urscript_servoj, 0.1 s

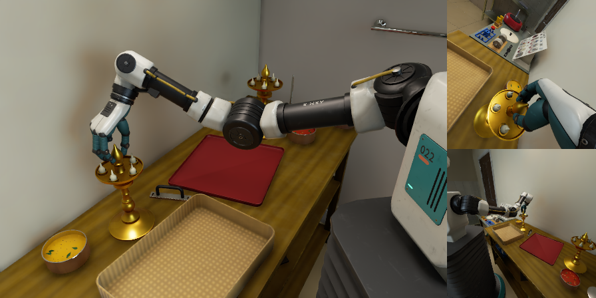R joints 61 30 58 48 -98 -49, 611 -415 252, -1 0 -100, 74 67 -1, 23, tips 15 28 124, 24 65 125, 6 65 125, -10 40 65, -21 39 58. Torso joints 361. Base. Camera 420 342 728, -10 -84 -54, -99 13 -2
servoj([1.0692, 0.5153, 1.0121, 0.8364, -1.7084, -0.8594])
rq_move(195)
set_thumb([0.015, 0.028, 0.124])
set_index([0.024, 0.065, 0.125])
set_middle([0.006, 0.065, 0.125])
set_ring([-0.010, 0.040, 0.065])
set_little([-0.021, 0.039, 0.058])
set_torso([0.361])
set_base([0.000, 0.000, 0.0000])

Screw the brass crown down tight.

servoj([0.9017, 0.5106, 1.2925, 0.6808, -1.6023, -0.3981])
rq_move(236)
set_thumb([0.017, 0.048, 0.118])
set_index([0.023, 0.057, 0.122])
set_middle([0.006, 0.055, 0.121])
set_ring([-0.010, 0.040, 0.062])
set_little([-0.020, 0.039, 0.056])
set_base([0.000, 0.000, 0.0006])
